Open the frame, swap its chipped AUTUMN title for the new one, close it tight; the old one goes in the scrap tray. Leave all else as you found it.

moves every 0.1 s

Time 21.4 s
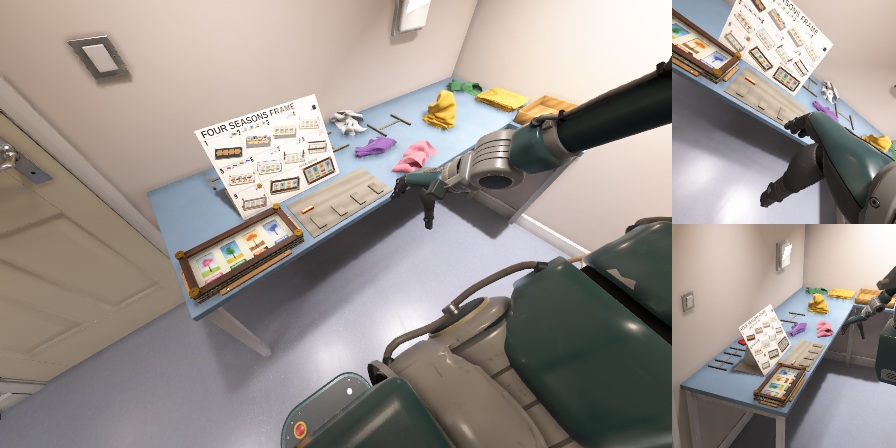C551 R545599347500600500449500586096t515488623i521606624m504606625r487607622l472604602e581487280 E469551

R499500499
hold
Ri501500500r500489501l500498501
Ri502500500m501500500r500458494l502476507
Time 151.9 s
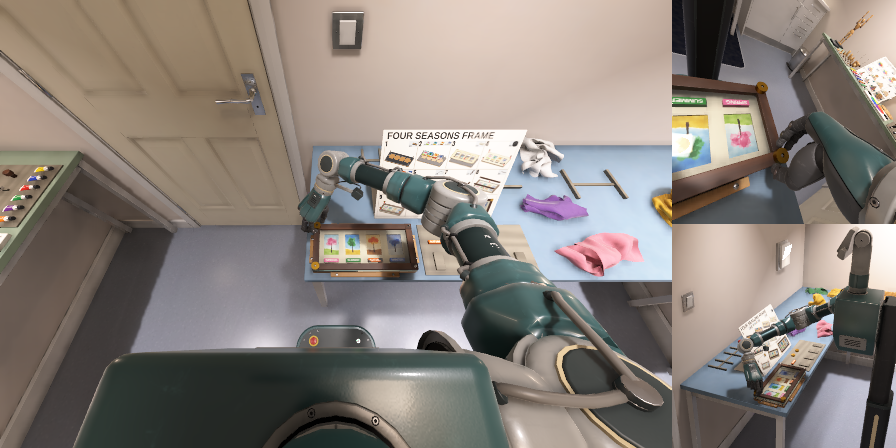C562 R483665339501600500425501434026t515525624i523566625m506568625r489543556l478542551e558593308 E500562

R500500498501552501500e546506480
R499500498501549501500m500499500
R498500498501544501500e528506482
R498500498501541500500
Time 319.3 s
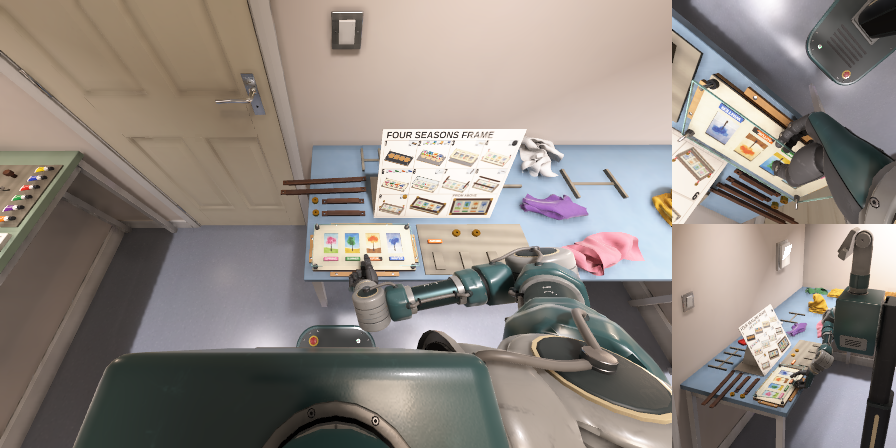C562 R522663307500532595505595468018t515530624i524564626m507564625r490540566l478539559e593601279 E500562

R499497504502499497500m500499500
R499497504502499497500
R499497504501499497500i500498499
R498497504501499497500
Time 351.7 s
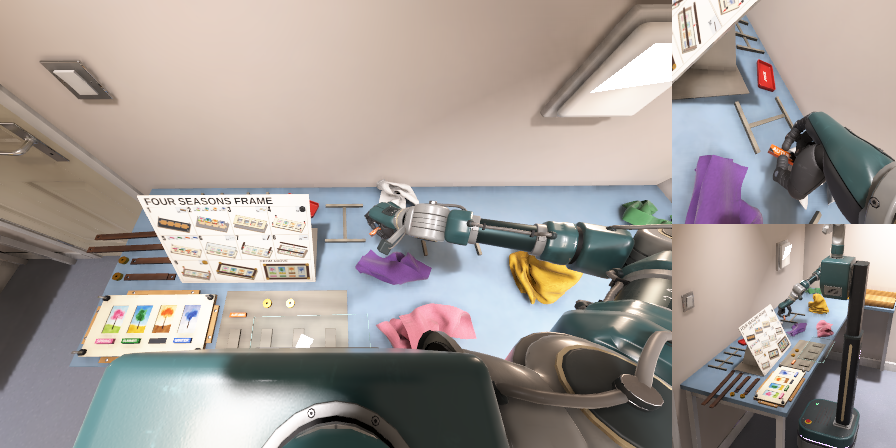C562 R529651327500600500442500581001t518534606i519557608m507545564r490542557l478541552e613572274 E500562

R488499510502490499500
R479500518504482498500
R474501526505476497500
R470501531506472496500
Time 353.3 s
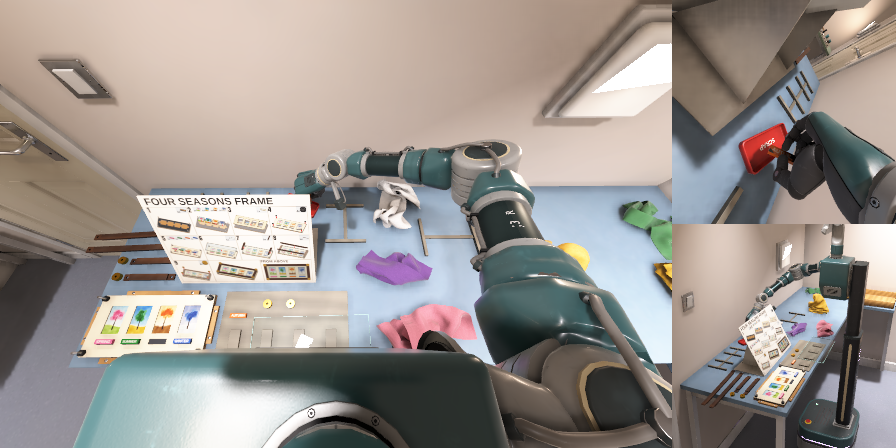C562 R475659364496596529401500485001t518534606i519557609m507545564r490542557l478541552e562574316 E500562

R492501501502498501500e493505500
Re497503500
R499500499
hold
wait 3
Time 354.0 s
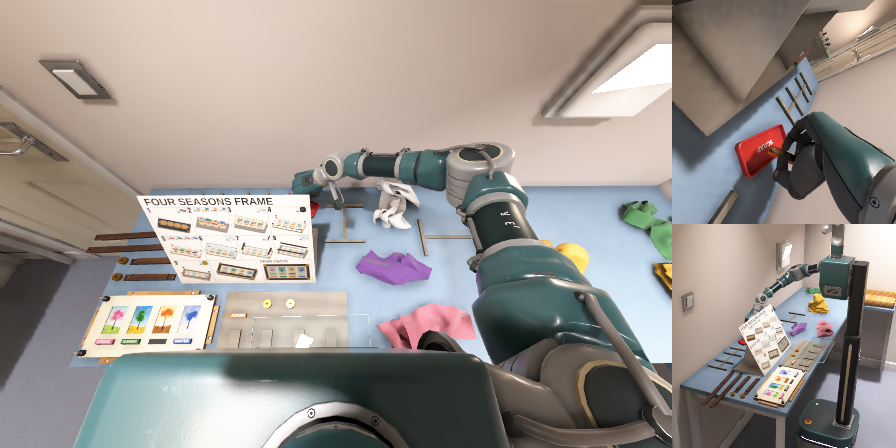C562 R474660364495595530401500484001t518534606i519557609m507545564r490542557l478541552e560576316 E500562

R499499498
hold
hold
R495505499
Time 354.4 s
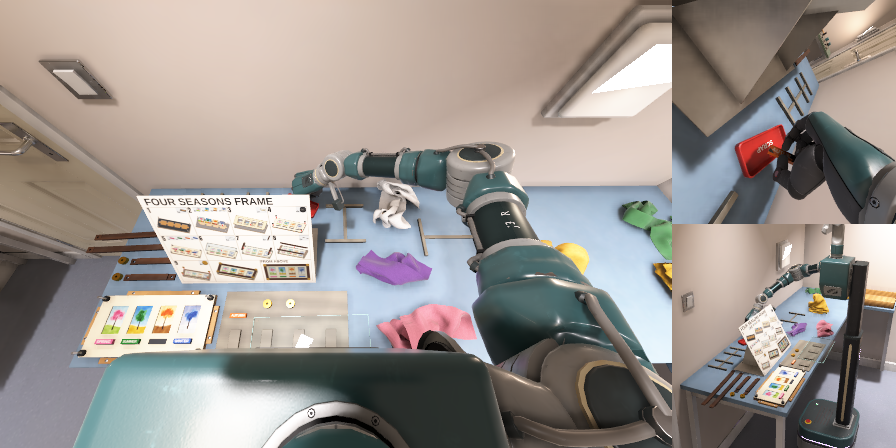C562 R473660364495595530401500484001t518534606i519557609m507545564r490542557l478541552e560576316 E500562

R490511500
R484517500500500499500
R482519501t500503499i501495497
R485519501
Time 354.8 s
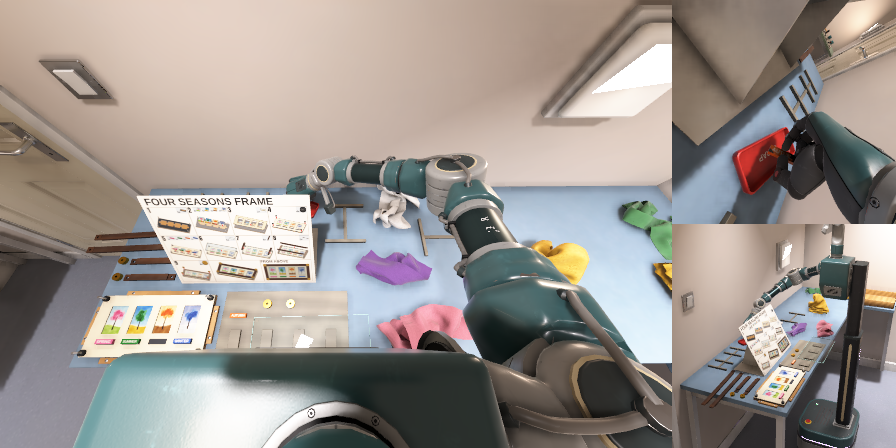C562 R467668365495595530401500484001t518534606i519557608m507545564r490542557l478541552e553581315 E500562

R491515500
R496512499
R498511499
R499510499
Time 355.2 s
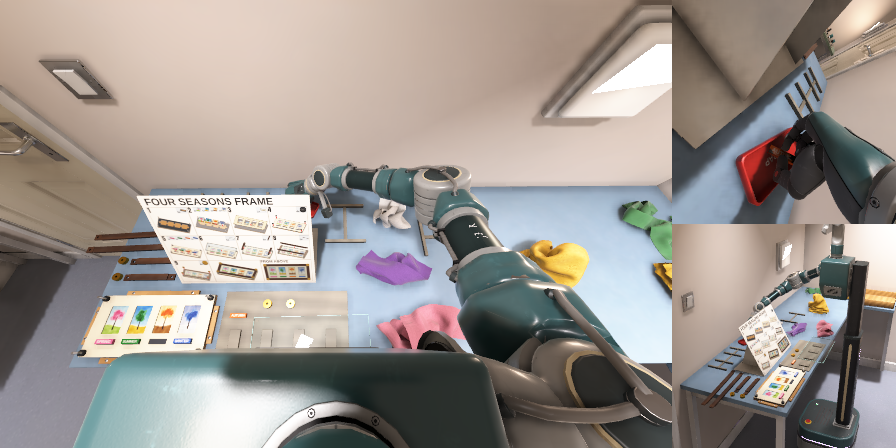C562 R466673365495595530401500484002t518534607i519556608m507545564r490542557l478541552e548587314 E500562

R499509499
R499505499
R499502499
hold
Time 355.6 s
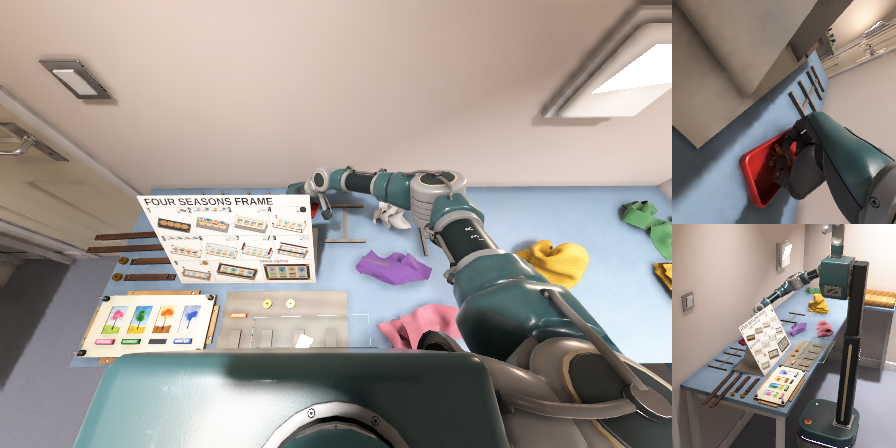C562 R466675365495595530401500484002t518534607i519556608m507545564r490542557l478541552e547589313 E500562

hold
Ri500497498
Rt500501499i500499499
Rt500499500i500501500
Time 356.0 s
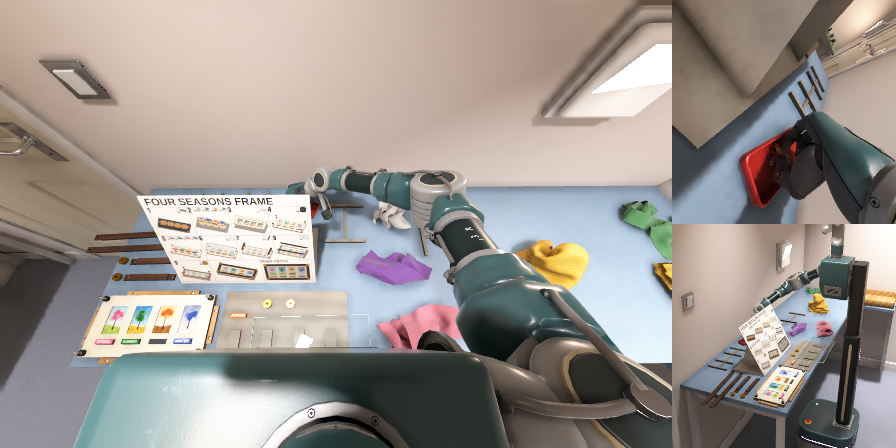C562 R466675365495595530401500484002t518534607i519557608m507545564r490542557l478541552e547589313 E500562

Rt500498500i500501500
Rt500497500i500502500
Rt500496500i499507500m500499504r500498502l500499502
Rt500498500i499506500m500499507r500497504l501497503
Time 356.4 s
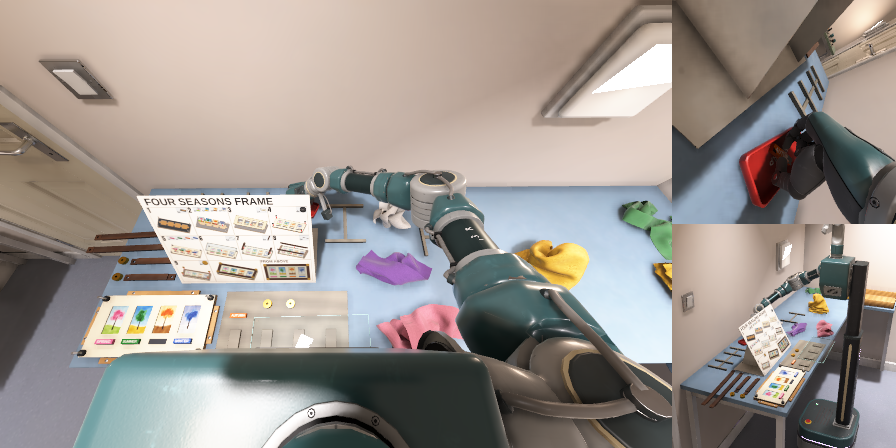C562 R466675365495595530401500484007t518530606i518561608m507544566r490541558l478541553e547589313 E500562

Rm500499507r500499506l500498505
Rm500500505
Rr500501503l500500503
R499498498m500500502r500500502
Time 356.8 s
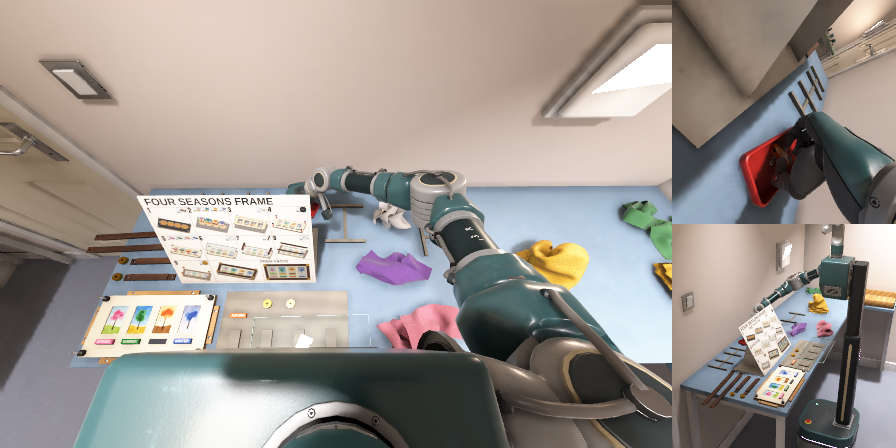C562 R466675365495595530401500484008t518530607i518564608m507543572r490540563l478539557e547589313 E500562

R499492498m500500502r500500502l501500502
R500484499r500500502e505486506
R503478498
R508474497r500500501l500500501
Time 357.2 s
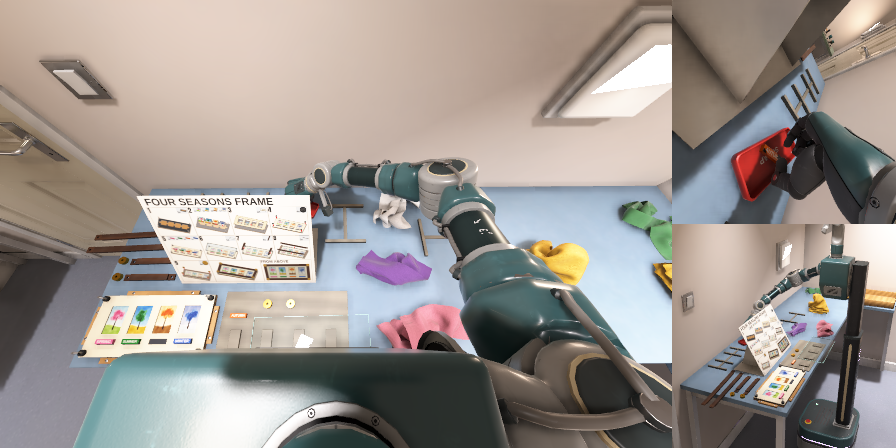C562 R467668365495595530401500484008t518530607i518564608m507543574r490540565l479539559e550583315 E500562

R520473495
R532472493500501500500
R542475488497507500500e543471498
R547480484494512500500e543467495
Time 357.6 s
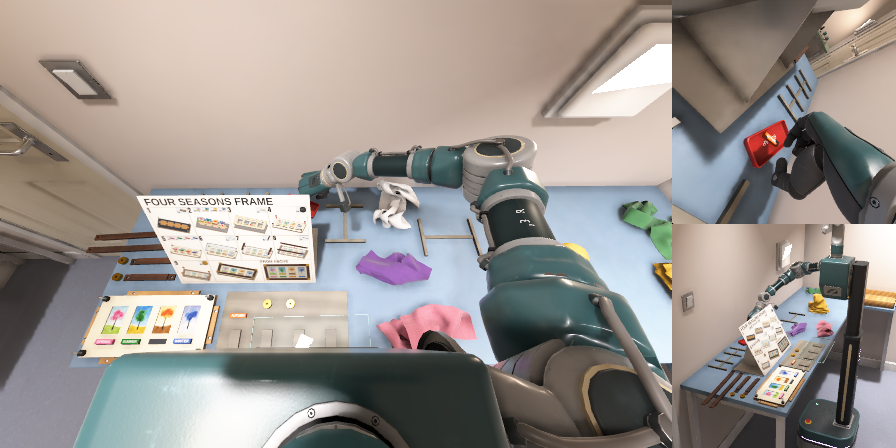C562 R482657361497596528400500491008t518530607i518564608m507543574r490540566l478539560e565572315 E500562

R548484482493515500500e541469491
R548487480492517500500
R547490476492520500500
R543492471492522501500e543491474
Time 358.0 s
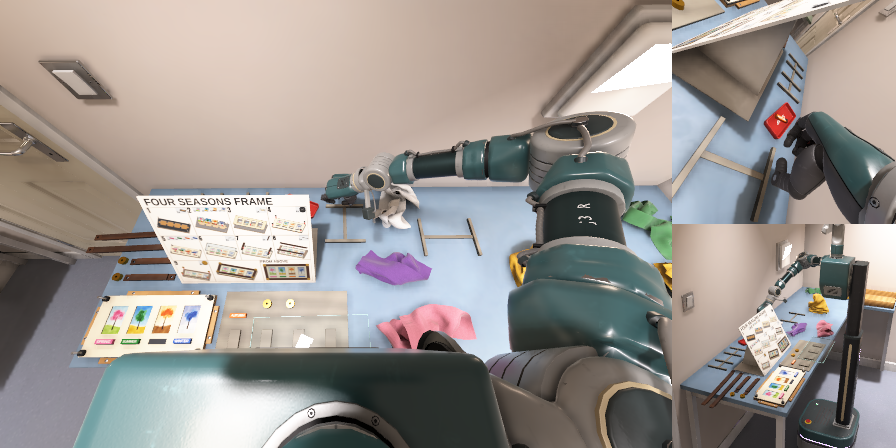C562 R503652352503598518402499518008t518530607i518564608m507543574r490540566l478539560e583558310 E500562

R536495465492525503500e550517460
R533498462492527503500e547529453
R530498462493528503500e539524453
R528498464493527503500
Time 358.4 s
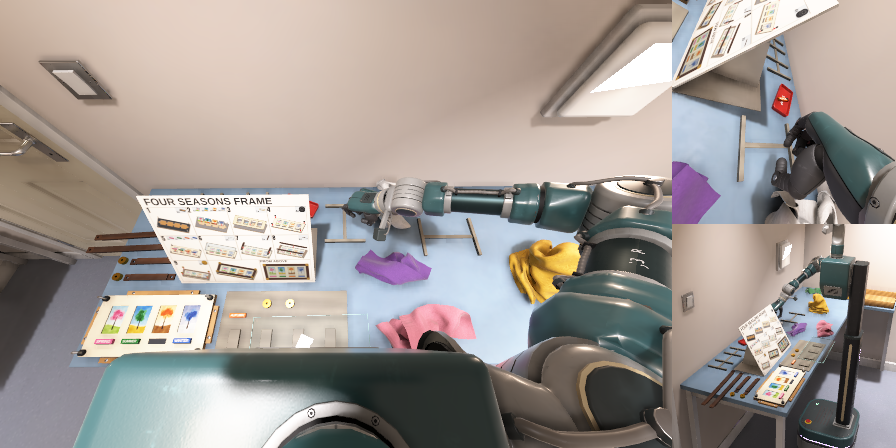C562 R518651335502600505417499556008t518530607i518564608m507543574r490540566l478539560e603567291 E500562

R521498472495521503500
R514499481496514502500
R507500490498507501500
R502500496499503500500
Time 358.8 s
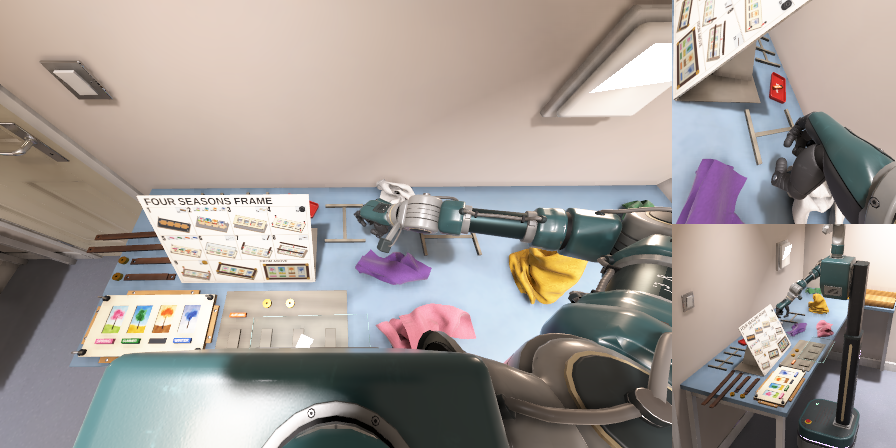C562 R524650328500600501428500570008t518530607i518564608m507543574r490540566l478539560e610570280 E500562

R500500498
hold
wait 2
B499501500
R499500499 B494505500
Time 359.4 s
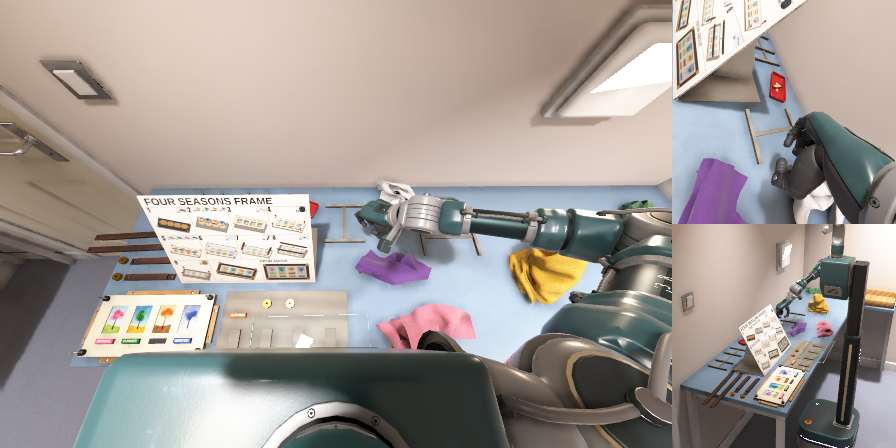C562 R524651328500600500429500570008t518530607i518564608m507543574r490540566l478539560e610570279 E500562

B487510500
B479517500
B472523500
B466528500
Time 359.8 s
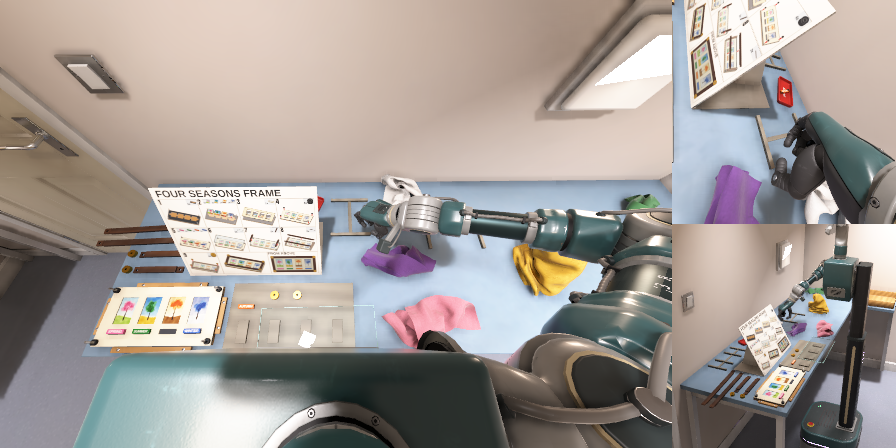C562 R523651327500600500429500570008t518530607i518564608m507543574r490540566l478539560e609570279 E500562

B461532500
B456536500
B453540500
B450542500
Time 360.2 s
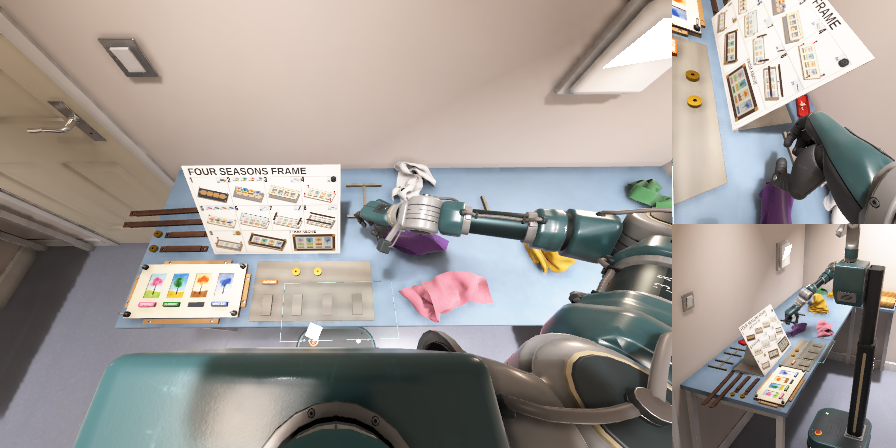C562 R523651328500600500429500570008t518530607i518564608m507543574r490540566l478539560e610570279 E500562

B448543500
B447543500
B447543500
B449542500
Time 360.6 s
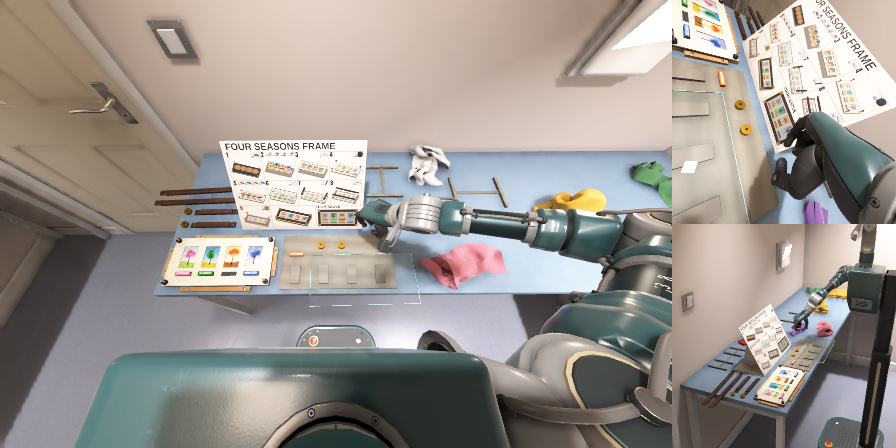C562 R524651328500600500429500570008t518530607i518564608m507543574r490540566l478539560e610570280 E500562

B452540500
B455537499
B459534499
B465529500
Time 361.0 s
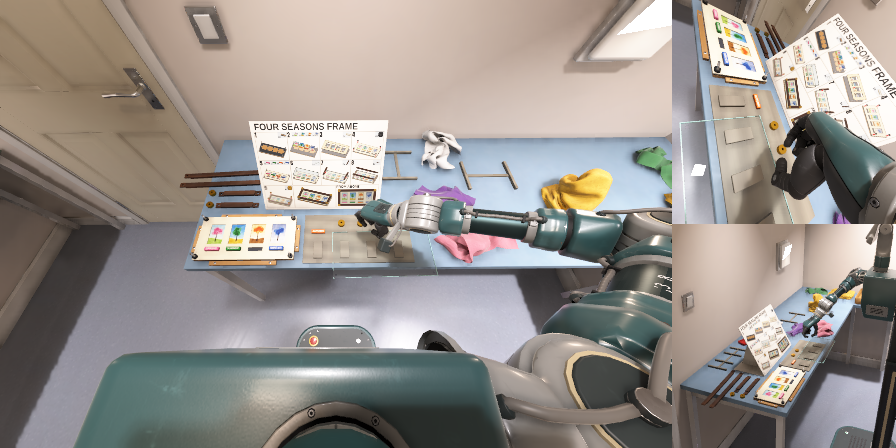C562 R524651329500600500429500570008t518530607i518564608m507543574r490540566l478539560e611570280 E500562

B471524500
B477519500
B484513500
B492507500
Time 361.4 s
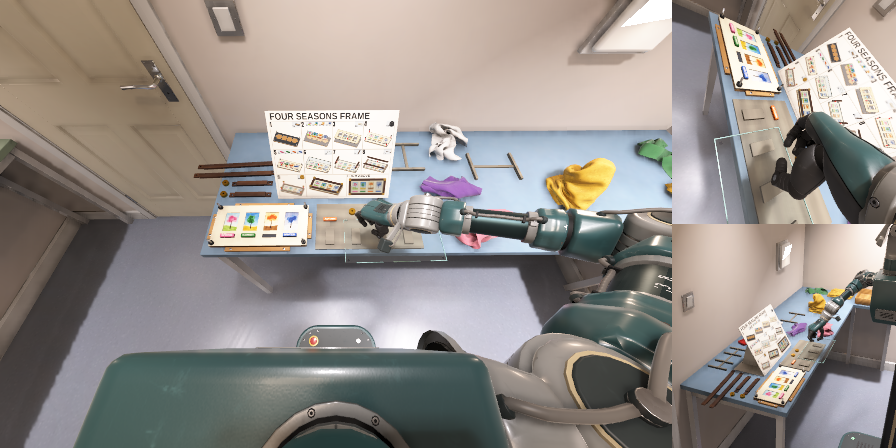C561 R524650329500600500429500570008t518530607i518564608m507543574r490540566l478539560e611570280 E500562

hold
hold
hold
hold
